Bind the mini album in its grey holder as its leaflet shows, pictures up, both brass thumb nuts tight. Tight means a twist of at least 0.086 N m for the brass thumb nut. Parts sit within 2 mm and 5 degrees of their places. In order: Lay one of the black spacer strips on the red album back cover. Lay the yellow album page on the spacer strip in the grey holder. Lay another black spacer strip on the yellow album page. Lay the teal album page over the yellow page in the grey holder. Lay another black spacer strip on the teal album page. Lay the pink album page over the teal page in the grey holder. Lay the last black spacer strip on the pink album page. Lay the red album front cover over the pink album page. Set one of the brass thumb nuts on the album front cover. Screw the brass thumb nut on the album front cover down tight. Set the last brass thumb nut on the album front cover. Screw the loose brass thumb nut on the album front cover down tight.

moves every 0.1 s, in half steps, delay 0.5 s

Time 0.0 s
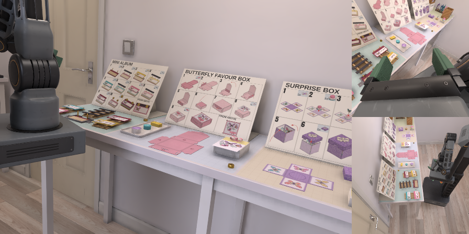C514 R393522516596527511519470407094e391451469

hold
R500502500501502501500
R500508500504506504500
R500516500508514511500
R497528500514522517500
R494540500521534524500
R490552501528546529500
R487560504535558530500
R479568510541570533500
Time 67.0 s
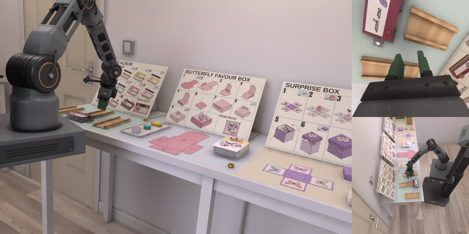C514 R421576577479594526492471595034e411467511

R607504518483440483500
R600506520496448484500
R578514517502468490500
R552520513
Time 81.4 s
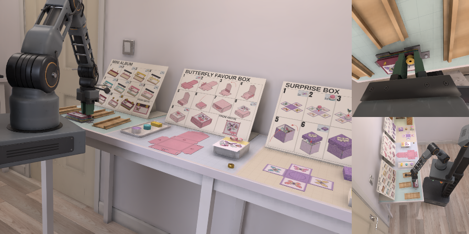C514 R404584568501600500576499435019e399469515

R501500501501612501500
R501500501501612501500
R501500501503612500500
R501500501501614499500
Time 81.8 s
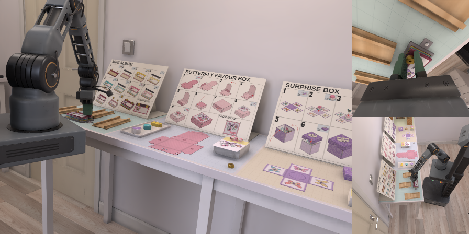C514 R404584568500600500505500400019e399469515

R501500501501614499500
R501500501501612499500
R501500501503612500500
R501500501503612500500
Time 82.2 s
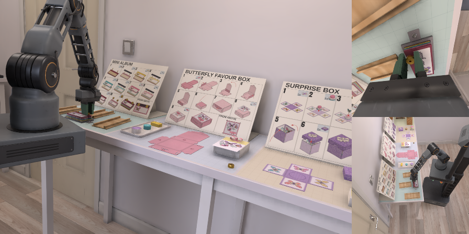C514 R404585568500600500438500422019e399469515

R501500501503612500500
R501500501500612500500
R501500501501612501500
R501500501503612500500
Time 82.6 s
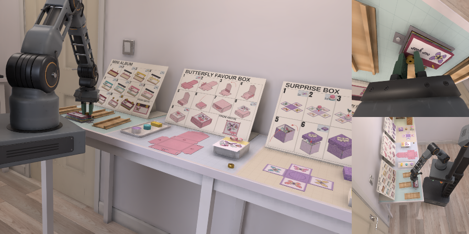C514 R404585568501600500400501503019e399469515

R503500500503614500500
R501500501503614500500
R501500501503612500500
R501500501501612499500
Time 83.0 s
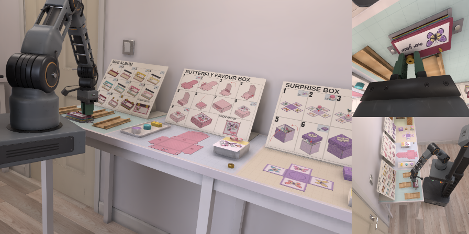C514 R404585568501600500434501575019e399469515

R501500501501612501500
R501500501503612500500
R501500501501612499500
R501500501501606499500
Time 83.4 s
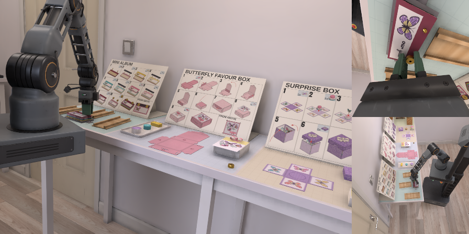C514 R404585568501600500500500600019e399469515

R501500501501568499500
hold
R501500499500504500500
hold
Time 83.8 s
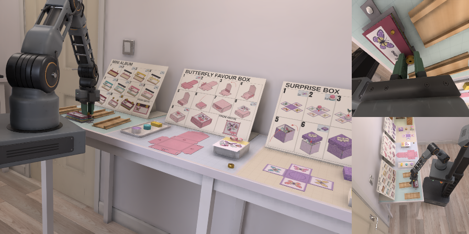C514 R404585568501600500580500560019e399469515

hold
R500500500500496500510
R500500500500486500508
R500500500500448500500
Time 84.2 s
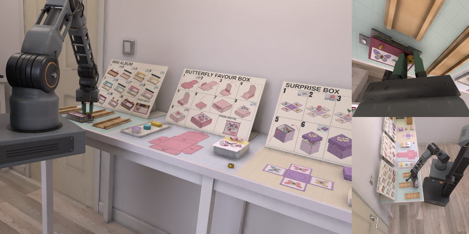C514 R404585568501600500599499514019e399469516

R500500500500408500500
R500500500500390500500
R500500500499386501500
R500500500499386501500
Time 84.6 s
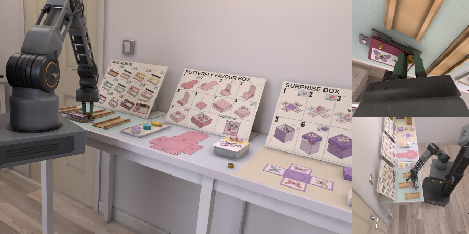C514 R404585568501600500599499515019e399469516

R501500499499386501500
R501500499500386500500
R500498500500388500500
R500500500499386501500
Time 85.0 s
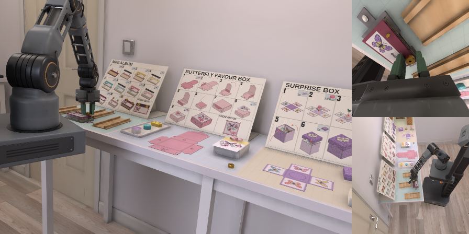C514 R404585568501600500576499565027e399469515

R500500500497386500500
R500500500500386500500
R500500500500386500500
R500500500499386501500
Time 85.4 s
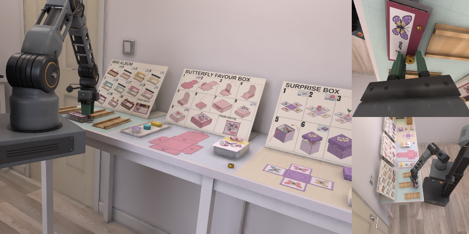C514 R404585568500600500514500599027e399469515

R500500500497386500500
R500500500500386500500
R500500500500386500500
R501500499499386501500
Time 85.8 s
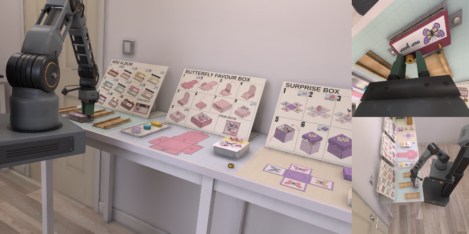C514 R404585568500600500428500570027e399469515

R500500500497386500500
R500500500499388499500
R500500500500386500500
R500500500499386501500
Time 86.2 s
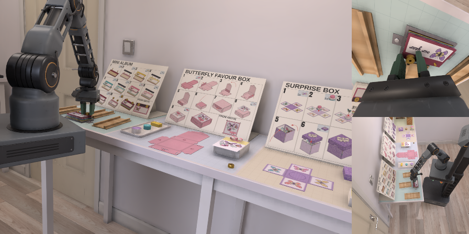C514 R404585568500600500400500494027e399469516

R500498500499386501500
R500500500499386501500
R501500499500386500500
R501500499500386500500
